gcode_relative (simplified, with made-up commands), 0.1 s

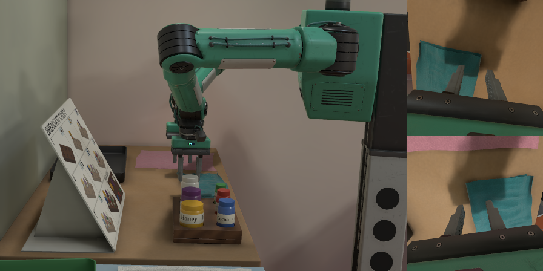R 504 -145 62, 0 0 -100, -97 -24 0, 40. L 453 71 59, 0 0 -100, 97 25 0, 40. Base. Camera 230 1900 547, 10 -98 -19, -99 -11 4

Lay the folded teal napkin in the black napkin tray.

T1 G91 G1 X0.3 Y-1.8 Z-8.6 A0.0 B0.0 C0.5 S39.6
T2 G91 G1 X-0.5 Y0.1 Z-10.1 A0.0 B0.0 C0.5 S39.7
